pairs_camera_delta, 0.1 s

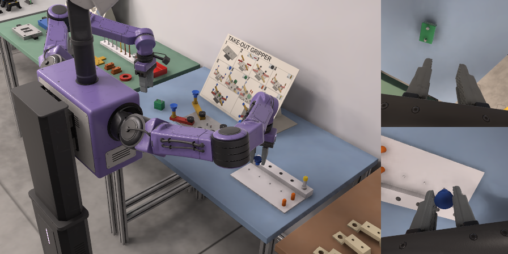R 227 108 1602, -1 83 56, -94 -20 28, 28. L -181 -167 1971, -1 83 56, -41 51 -76, 40. Base. Camera 1938, 1 -83 -56

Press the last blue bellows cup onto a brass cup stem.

R: position x=-56 y=-44 z=+11 rotation rx=+0.0 ry=+2.2 rz=+2.1 grip=-28 | L: position x=+0 y=+0 z=+0 | base forward=+0 left=+0 turn_left=+0.0
